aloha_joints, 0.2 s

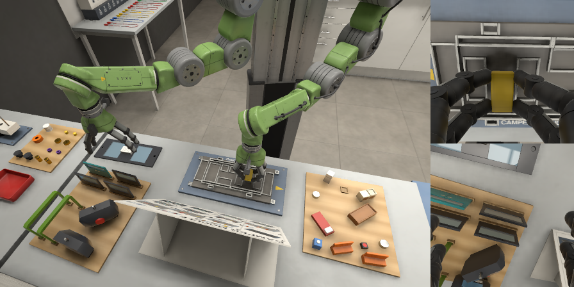R joints 60 9 68 32 126 139 -24, 331 -632 200, 0 0 -100, 0 100 0, 126, tips 18 -74 147, 18 74 147, -18 74 147, -18 -74 147. L joints -52 2 49 46 140 119 -94, 370 -177 66, 1 -1 -100, -28 -96 1, 19, tips 18 17 147, 18 -18 146, -18 -17 146, -18 18 146. Torso joints 824. Base. Camera 852 -251 776, -67 -5 -74, 0 100 -6
[-0.911, 0.039, 0.856, 0.804, 2.437, 2.080, -1.648, 0.15, 0.018, 0.017, 0.147, 0.018, -0.018, 0.146, -0.018, -0.017, 0.146, -0.018, 0.018, 0.146, 1.047, 0.157, 1.182, 0.557, 2.207, 2.433, -0.411, 1.00, 0.018, -0.074, 0.147, 0.018, 0.074, 0.147, -0.018, 0.074, 0.147, -0.018, -0.074, 0.147, 0.824, 0.000, 0.000, 0.000]

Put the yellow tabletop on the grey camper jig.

[-0.912, 0.041, 0.844, 0.804, 2.445, 2.064, -1.639, 0.03, 0.018, 0.009, 0.144, 0.018, -0.006, 0.142, -0.018, -0.005, 0.142, -0.018, 0.006, 0.142, 1.047, 0.159, 1.181, 0.556, 2.207, 2.432, -0.410, 1.00, 0.018, -0.074, 0.147, 0.018, 0.074, 0.147, -0.018, 0.074, 0.147, -0.018, -0.074, 0.147, 0.824, 0.000, 0.000, 0.000]
